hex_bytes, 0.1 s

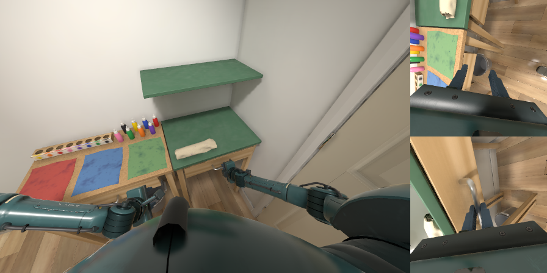R 113 715 454, -26 64 72, 23 77 -60, 12. L -218 556 215, -3 81 59, 28 57 -77, 49. Base. Head -10 45. Camera 1437, 0 71 71, 100 0 0

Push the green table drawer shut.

7FF7F3810800800800FFA8008008008008008008E6800800800800800
